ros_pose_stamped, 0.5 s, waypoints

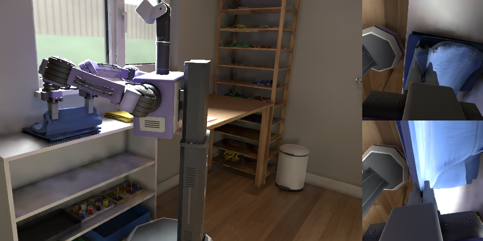R 439 -49 901, 3 -2 -100, 89 -46 4, 8. L 532 107 901, 3 -1 -100, 89 -46 4, 11. Base. Camera -284 1275 1243, 18 -95 -25, -98 -19 3
right_pose: {position: {x: 0.4386, y: -0.0493, z: 0.9006}, orientation: {x: 0.853, y: 0.521, z: 0.009, w: 0.016}}
right_gripper: {position: 0.0083}
left_pose: {position: {x: 0.5323, y: 0.1070, z: 0.9012}, orientation: {x: 0.854, y: 0.520, z: 0.011, w: 0.015}}
left_gripper: {position: 0.0110}
base: {forward: 0.0000, left: 0.0000, turn_left: 0.000}

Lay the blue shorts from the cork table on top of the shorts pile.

right_pose: {position: {x: 0.4338, y: -0.0480, z: 0.8679}, orientation: {x: 0.853, y: 0.521, z: 0.000, w: 0.000}}
right_gripper: {position: 0.0054}
left_pose: {position: {x: 0.5274, y: 0.1090, z: 0.8688}, orientation: {x: 0.854, y: 0.520, z: 0.001, w: 0.002}}
left_gripper: {position: 0.0067}
